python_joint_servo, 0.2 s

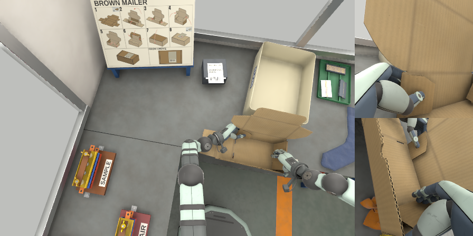R joints 102 39 68 112 50 20 -51, 497 -115 866, -5 -8 -100, 88 48 -8, 81, tips 10 -14 102, 17 83 106, 3 82 105, -9 87 101. L joints 84 11 5 53 -68 13 8, 611 42 860, -1 -93 -37, -95 12 -27, 0, tips 14 -37 101, 18 -52 106, 1 -46 105, -10 -41 102. Torso joints 708. Base. Camera 304 302 1827, 32 6 -94, 17 -98 0
right.servo_j([1.776, 0.674, 1.188, 1.948, 0.874, 0.357, -0.895])
right.gripper.move(0.081)
right.move_thumb(0.010, -0.014, 0.102)
right.move_index(0.017, 0.083, 0.106)
right.move_middle(0.003, 0.082, 0.105)
right.move_ring(-0.009, 0.087, 0.101)
left.servo_j([1.469, 0.197, 0.083, 0.925, -1.191, 0.236, 0.145])
left.gripper.move(0.000)
left.move_thumb(0.014, -0.037, 0.101)
left.move_index(0.018, -0.052, 0.106)
left.move_middle(0.001, -0.046, 0.105)
left.move_ring(-0.010, -0.041, 0.102)
torso.move(0.708)
base.move(0.000, 0.000, 0.000)

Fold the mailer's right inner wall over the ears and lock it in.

right.servo_j([1.775, 0.717, 1.186, 1.976, 0.848, 0.346, -0.918])
right.move_thumb(0.013, -0.011, 0.103)
right.move_index(0.017, 0.089, 0.104)
right.move_middle(0.003, 0.090, 0.105)
right.move_ring(-0.010, 0.090, 0.102)
left.servo_j([1.464, 0.190, 0.082, 0.929, -1.189, 0.231, 0.142])
left.move_thumb(0.009, -0.062, 0.086)
left.move_index(0.016, -0.027, 0.094)
left.move_middle(0.005, -0.032, 0.097)
left.move_ring(-0.009, -0.038, 0.100)
